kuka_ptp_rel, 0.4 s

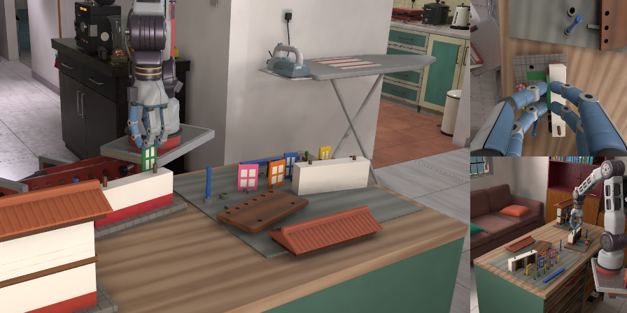R joints 59 9 124 1 47 -38, 502 -350 173, 1 0 -100, 93 -37 1, 2, tips 18 -9 146, 18 9 147, -18 9 146, -18 -9 146. Torso joints 398. Base. Camera 1217 -1428 603, -39 86 -34, 90 43 5

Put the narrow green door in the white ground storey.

PTP_REL {A1 0.00, A2 0.60, A3 0.53, A4 0.01, A5 -1.13, A6 -0.02}
GRIP(0.0)
